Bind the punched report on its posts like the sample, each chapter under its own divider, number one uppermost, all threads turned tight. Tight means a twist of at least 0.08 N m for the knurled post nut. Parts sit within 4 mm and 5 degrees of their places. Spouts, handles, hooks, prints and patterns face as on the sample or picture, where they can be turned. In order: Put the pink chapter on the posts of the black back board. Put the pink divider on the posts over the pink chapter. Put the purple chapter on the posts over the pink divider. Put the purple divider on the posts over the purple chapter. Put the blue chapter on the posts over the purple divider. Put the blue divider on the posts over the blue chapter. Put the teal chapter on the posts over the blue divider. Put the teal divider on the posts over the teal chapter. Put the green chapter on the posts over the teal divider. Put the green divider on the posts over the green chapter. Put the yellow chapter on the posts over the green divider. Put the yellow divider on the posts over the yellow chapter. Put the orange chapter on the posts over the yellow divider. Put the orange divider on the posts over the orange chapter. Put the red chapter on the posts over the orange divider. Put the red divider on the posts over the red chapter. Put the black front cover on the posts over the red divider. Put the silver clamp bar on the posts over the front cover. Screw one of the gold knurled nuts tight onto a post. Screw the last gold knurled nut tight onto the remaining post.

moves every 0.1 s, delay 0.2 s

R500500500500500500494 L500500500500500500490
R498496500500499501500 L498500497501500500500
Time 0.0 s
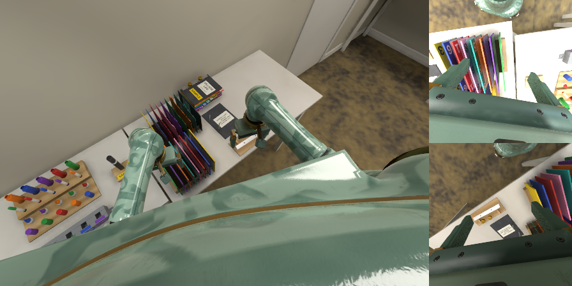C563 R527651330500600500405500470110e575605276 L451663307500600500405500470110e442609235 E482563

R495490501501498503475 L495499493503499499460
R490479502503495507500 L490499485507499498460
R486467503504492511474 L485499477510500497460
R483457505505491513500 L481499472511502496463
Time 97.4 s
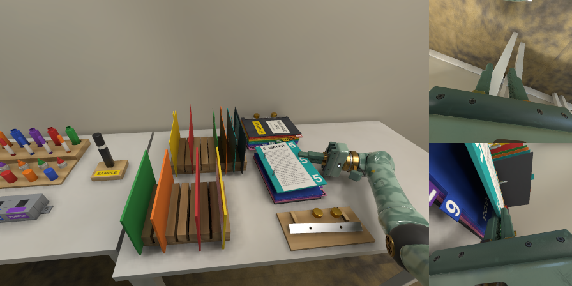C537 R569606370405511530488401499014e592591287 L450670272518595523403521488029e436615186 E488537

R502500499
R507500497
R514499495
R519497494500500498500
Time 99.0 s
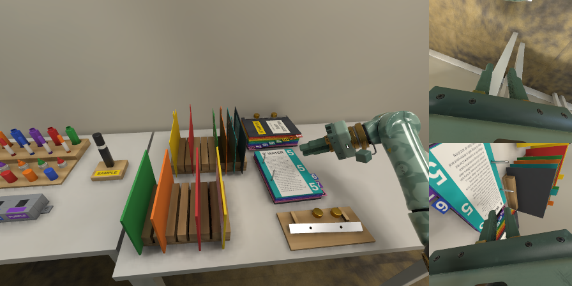C537 R563591362428563530434425497015e603587281 L450670272518596523403521488029e436615186 E488537

R469480490503498481500e500481518
R466481491503499481500e496478522
R464482491504499481500e490477526
R461482493504499481500e482476530
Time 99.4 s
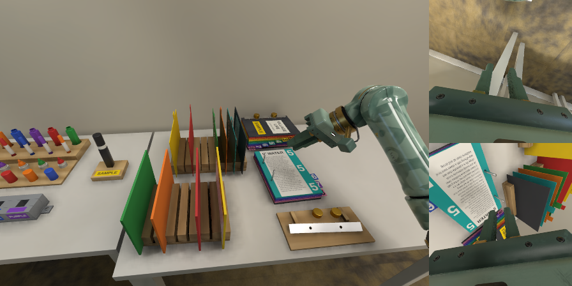C537 R551583358448580531415448492015e603579288 L450670272518596523403521488029e436615187 E488537

R458484495504500481500e474474534
R455486498504501481500e466472536
R454488501504501481500e459471535
R455491504504502483500e456472530
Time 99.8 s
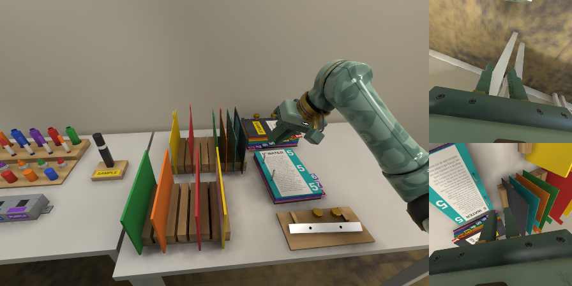C537 R534577356472589536404474490015e593568302 L450671272518596523403521488029e436615187 E488537

R460493505504503485500e457475524
R471496504503502490500
R482498503502501494500
R493499502
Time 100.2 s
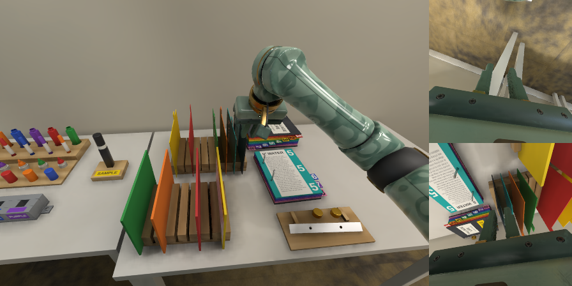C537 R517573358495591541400498493015e577558312 L450671272518596523403521488029e436615187 E488537

hold
R500500499
hold
hold
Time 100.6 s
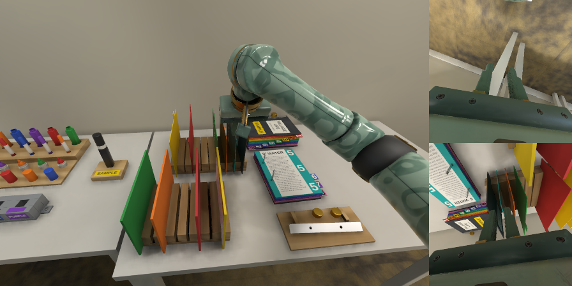C537 R513573359499591542400502493015e574557313 L450670272518595523403521488029e436615186 E488537

hold
R500506503e501502499
R499512506e501503499
R499518509
R500521509
